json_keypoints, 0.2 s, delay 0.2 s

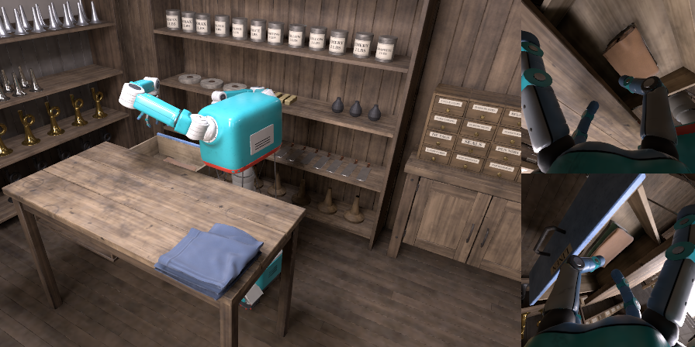R 340 -82 856, -7 59 -81, -8 80 59, 17, tips 0 -15 123, 96 0 108, 0 15 123, -94 0 111. L 470 191 953, -2 9 -100, 24 -97 -9, 45, tips 0 29 123, 96 0 108, 0 -30 123, -96 0 108. Base. Camera -1118 1396 1774, 50 -70 -50, -80 -60 3
{"right": {"points": [347.7, -152.0, 953.3, 341.4, -96.6, 845.4, 338.4, -66.7, 867.4], "thumb": [0.0, -15.4, 122.8], "index": [96.2, 0.0, 108.1], "middle": [0.0, 15.3, 123.2], "ring": [-93.8, 0.0, 110.7]}, "left": {"points": [473.0, 179.9, 1072.9, 478.3, 159.2, 950.4, 462.4, 222.4, 956.5], "thumb": [0.0, 29.2, 123.2], "index": [96.1, 0.0, 108.4], "middle": [0.0, -29.6, 123.1], "ring": [-96.2, 0.0, 108.3]}, "base": [0.0, 0.0, 0.000]}

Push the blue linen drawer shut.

{"right": {"points": [364.1, -205.5, 878.9, 355.1, -121.2, 793.1, 353.4, -105.7, 812.0], "thumb": [0.0, -9.0, 123.3], "index": [96.7, 0.0, 108.1], "middle": [0.0, 7.7, 123.3], "ring": [-95.9, 0.0, 108.5]}, "left": {"points": [452.7, 231.0, 1098.8, 463.1, 207.1, 977.2, 437.7, 267.3, 980.8], "thumb": [0.0, 29.9, 123.3], "index": [96.2, 0.0, 108.3], "ring": [-95.9, 0.0, 108.6]}, "base": [0.0, 0.0, 0.001]}
